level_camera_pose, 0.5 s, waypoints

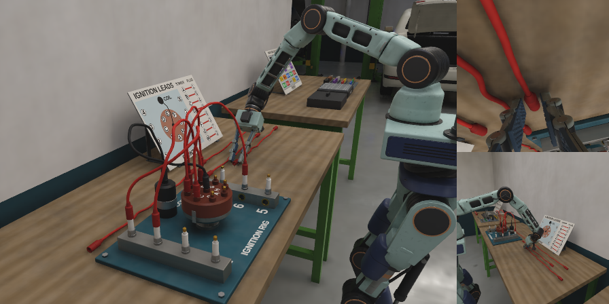R 31 484 1212, -31 71 -63, 90 1 -43, 24. Base. Camera 1328, 0 36 93, 100 0 0
R508621553469571437590501457024 B500500500

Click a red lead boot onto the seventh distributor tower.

R508621553470571437591501458000
